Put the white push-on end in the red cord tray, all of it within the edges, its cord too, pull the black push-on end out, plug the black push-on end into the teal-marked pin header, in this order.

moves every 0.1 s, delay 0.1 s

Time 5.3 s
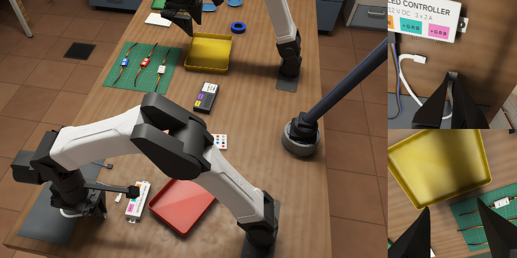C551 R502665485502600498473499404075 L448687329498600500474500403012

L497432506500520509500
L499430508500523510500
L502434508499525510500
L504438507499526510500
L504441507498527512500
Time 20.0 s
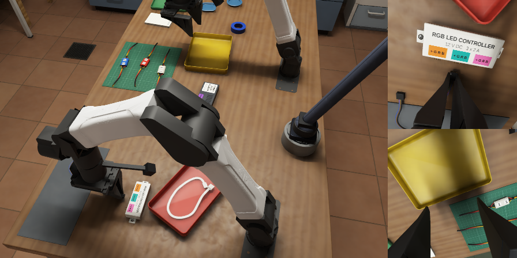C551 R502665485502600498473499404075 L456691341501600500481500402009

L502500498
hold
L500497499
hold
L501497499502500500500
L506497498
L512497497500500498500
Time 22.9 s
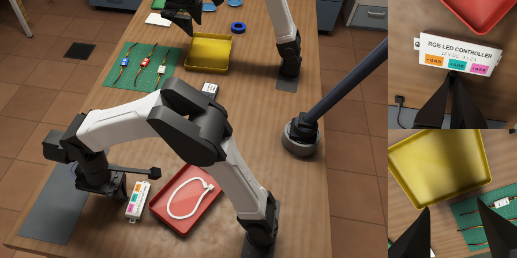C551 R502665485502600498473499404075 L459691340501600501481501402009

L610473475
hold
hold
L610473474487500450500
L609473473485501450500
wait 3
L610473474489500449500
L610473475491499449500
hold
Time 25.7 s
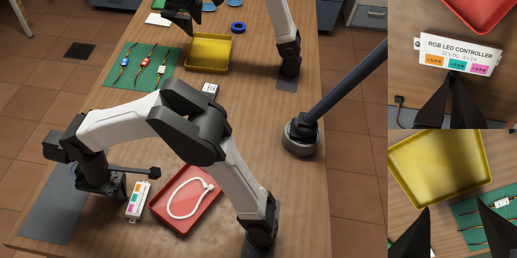C551 R502665485502600498473499404075 L457691341501600500482501402009

hold
hold
L502499500500500500500
L508499499499500498500
L517499496499500495500
L526498494498500491500
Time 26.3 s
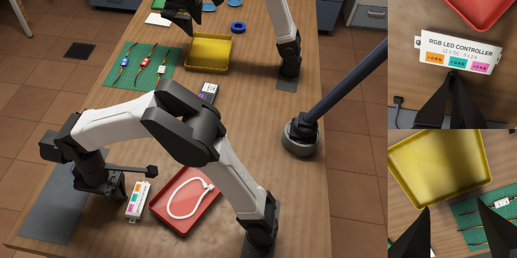C551 R502665485502600498473499404075 L458691340503600500482500402009

L539496491496500485500
L553493487495500478500
L566489484493500471500
L579485481491500464500
L590480478490500458500
L600476476489500454500
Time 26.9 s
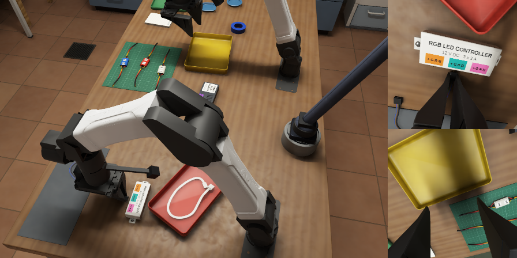C551 R502665485502600498473499404075 L458691340502600500482500402009

L601475475489500453500
L601475475
hold
hold
L587479479490500459500
L573483482492500466500
L558487485494500473500
L544491490496500480500
L528493494497500488500
L514493497499500494500
L511493496499500496500
L512493498
hold
hold
L512492497
hold
L511492497
L511491497
hold
hold
hold
L511490497500500497500
hold
L511489498
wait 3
L511488498
L511487498
L510487497
L510487498
hold
hold
L510486498500500498500
L510485498
hold
hold
L504493500
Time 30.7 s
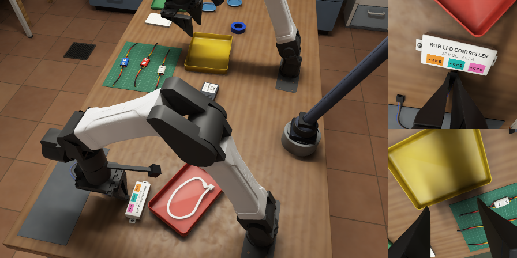C551 R502665485502600498473499404075 L460689340503600500482500402009

hold
L501494500
hold
L500495501
L496497502
L491499502500500501500
L488501503500500501500
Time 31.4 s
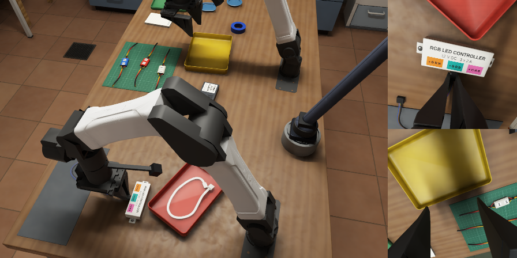C551 R502665485502600498473499404075 L459688340503600500482500402009

L490505502500500500500
L495509500
L501511500
L502509500500500499500
hold
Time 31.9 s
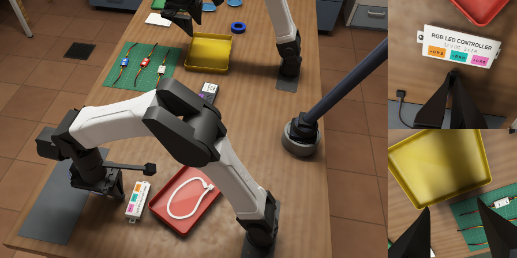C551 R502665485502600498473499404075 L456690341501600500482501402009

hold
L502506499499500498500
L503507499
hold
hold
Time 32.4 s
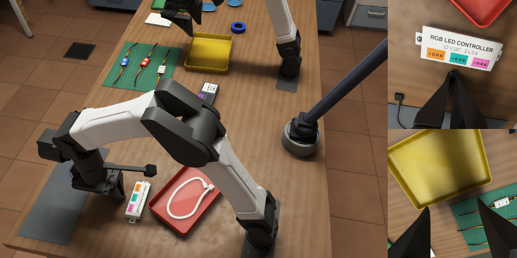C551 R502665485502600498473499404075 L456691341502600500482500402009

hold
L504505498500500498500
L505506498499500497500
L505506499
hold
hold
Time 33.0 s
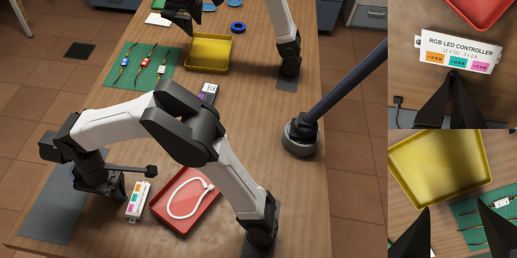C551 R502665485502600498473499404075 L457691341503600500482500402009

L506503498499500497500
L509502498499500496500
L514500496498500493500
L521496495498500491500
L533494492496500485500
L547491488495500479500
L562487485493500472500
L576483483492500465500
L587478479490500460500
L597473477489500454500
L605469474488500450500
L611465473487500447500
L613464473487500446500
L612464473
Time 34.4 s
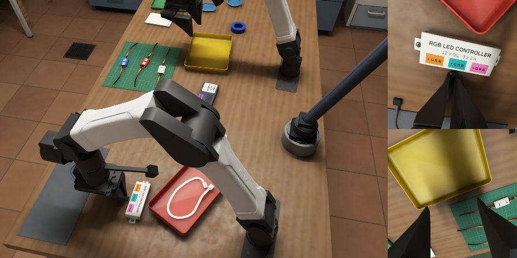C551 R502665485502600498473499404075 L460691340507600499482500402009

hold
hold
L612462474489500446500
L614461475491499445500
L614461477492499445500
L613461478493499445500
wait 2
L617458474487500445500
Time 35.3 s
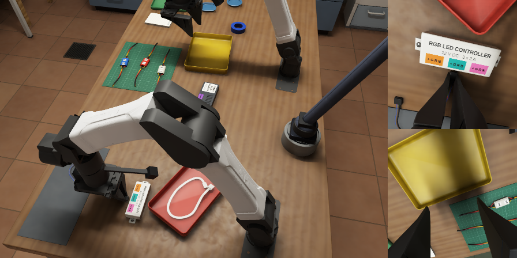C551 R502665485502600498473499404075 L460691340508600503482504402009

L619456471483501444500
L618455469481501444500
L618455469481502445500
hold
hold
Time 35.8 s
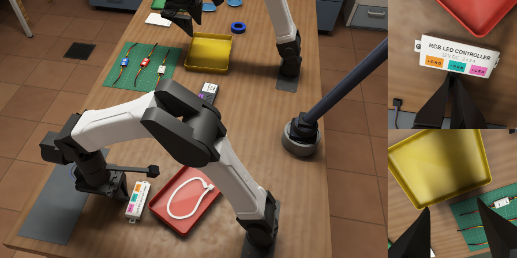C551 R502665485502600498473499404075 L461691340507600498482499402009

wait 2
L600464474487500452500
L586472478489500459500
L573480482491500465500
L561487485493500472500
L551490488494500477500
L541493491495500481500
L532495492496500485500
L522497495498500490500
L508499498499500496500
L497500501500500501513
hold
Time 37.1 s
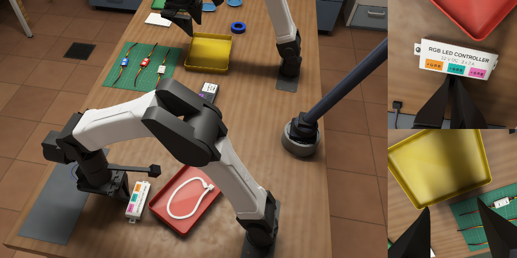C551 R502665485502600498473499404075 L460691340505600498482498402021

L502498501500500499505
L503488501500500498500
L500475502501500498529
L495461504
L493454505501500500527
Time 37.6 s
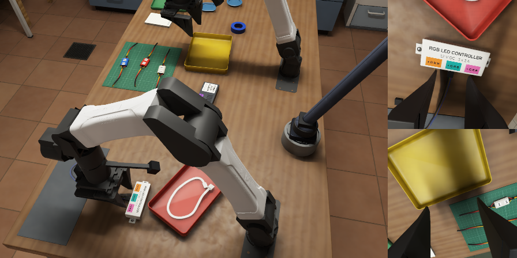C551 R502665485502600498473499404075 L460684340508600497482498402055

L494457503
L496466502
L499481502
L499492502
L500498502
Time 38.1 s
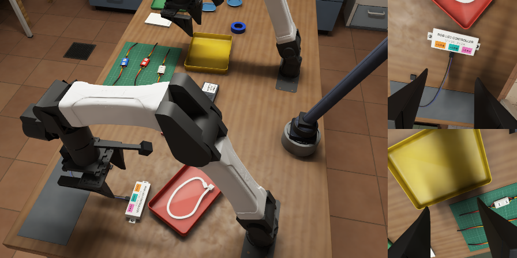C551 R502665485502600498473499404075 L458670340507600497482498402075

hold
hold
hold
hold
hold
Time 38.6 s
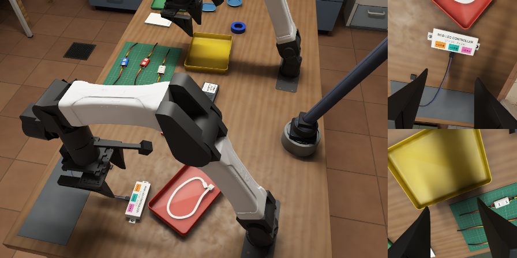C551 R502665485502600498473499404075 L458670340507600497482498402075

hold
hold
hold
hold
hold
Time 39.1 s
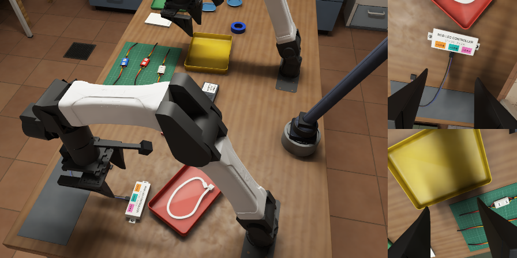C551 R502665485502600498473499404075 L458670340507600497482498402075

done
